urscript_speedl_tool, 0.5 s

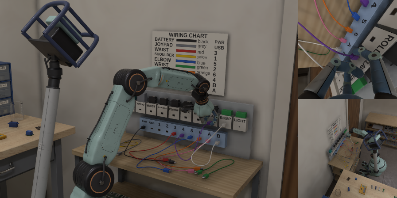R 282 486 1639, 25 85 46, 47 -52 71, 33, tips 0 28 102, 20 12 146, -20 11 147. Base. Camera 652, 0 22 98, 100 -1 0

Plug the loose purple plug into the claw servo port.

speedl(in_tool([0.000, 0.000, 0.000, 0.00, 0.00, 0.00]), a=5)
rq_move(219)
set_thumb([0.000, 0.000, 0.000])
set_index([-0.017, -0.009, 0.004])
set_middle([0.018, -0.010, 0.002])
set_base([0.000, 0.000, 0.000])
